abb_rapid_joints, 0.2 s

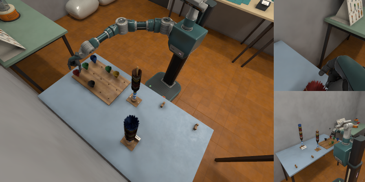R joints 86 46 -92 50 -120 49 -94, 775 -433 80, 40 23 -89, 50 -86 0, 44, tips 15 6 124, 15 87 126, 6 43 74, -10 41 65, -22 39 60. Torso joints 505. Base. Camera 904 331 898, -38 -32 -87, -72 69 6
MoveAbsJ [86.3,45.6,-91.5,49.9,-120.1,49.4,-93.9], vmax, fine, tool0;
g_MoveTo 43.7;
Set_thumb [14.9,6.3,124.3];
Set_index [15.4,86.6,125.8];
Set_middle [6.2,43.4,74.1];
Set_ring [-9.8,40.7,65.5];
Set_little [-21.7,39.2,59.8];
Set_torso [504.6];
Set_base [0.0,0.0,0.0];

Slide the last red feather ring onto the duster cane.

MoveAbsJ [84.8,45.3,-91.8,49.5,-120.7,48.0,-92.9], vmax, fine, tool0;
g_MoveTo 43.9;
Set_thumb [14.9,6.6,124.3];
Set_index [15.4,86.7,125.8];
Set_middle [6.2,43.4,74.2];
Set_ring [-9.8,40.7,64.8];
Set_little [-21.5,39.2,59.9];
Set_base [-0.1,0.1,0.0];
